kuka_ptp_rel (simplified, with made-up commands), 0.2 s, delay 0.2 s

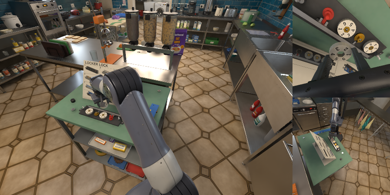R joints -12 50 62 -2 50 3, 677 126 102, 30 4 -95, -18 98 -2, 50. Torso joints 521. Base. Camera 17 119 693, 67 -31 -67, -42 -91 0

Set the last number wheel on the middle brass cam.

PTP_REL {A1 -1.70, A2 2.14, A3 -3.36, A4 -0.70, A5 1.13, A6 2.93}
GRIP(40.4)
